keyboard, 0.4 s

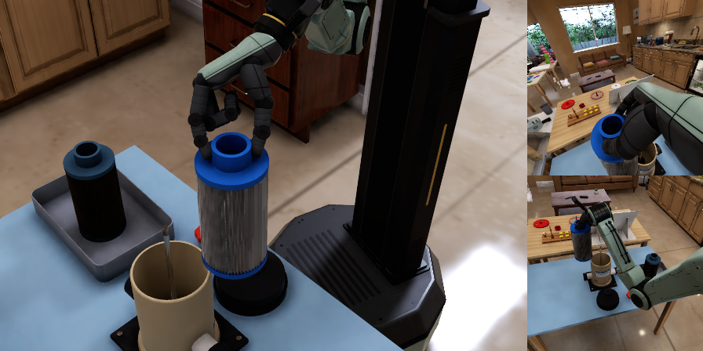R -41 621 742, 5 73 -68, -100 0 -7, 31, tips 19 22 148, 20 89 150, 8 54 76, -13 51 68. Camera 1155, 1 67 74, 100 -1 0

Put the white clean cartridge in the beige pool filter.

> a72 r31 w30 e5 x15
